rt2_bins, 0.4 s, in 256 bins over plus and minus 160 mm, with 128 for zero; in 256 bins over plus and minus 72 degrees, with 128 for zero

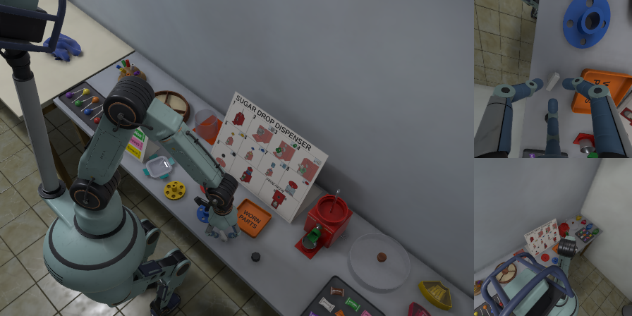R 182 -327 59, 0 0 -100, 96 -28 0, 36, tips 0 -26 146, 23 13 147, -22 13 147. Base. Camera -263 -798 1324, 44 41 -80, 69 -72 1

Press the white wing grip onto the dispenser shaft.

0 129 127 120 128 129 127 189 128 128 128 128 128 128 128 128 128 128 128 128
